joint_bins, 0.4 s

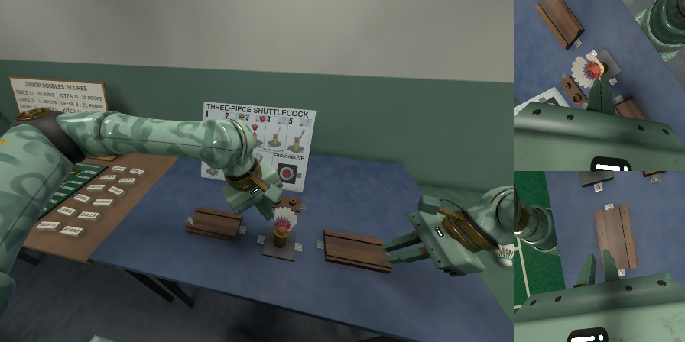R joints 86 77 -87 123 126 -76 -29, 387 -252 953, 0 48 -88, 100 2 1, 16. L joints 101 36 -91 123 113 -80 -34, 400 38 1006, 6 -37 -93, -58 74 -33, 0. Torso joints 309. Base. Camera 160 16 1352, 73 15 -66, 20 -98 0

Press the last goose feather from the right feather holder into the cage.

125 130 127 125 128 130 125 37 127 128 128 128 127 128 128 0 128 128 128 128
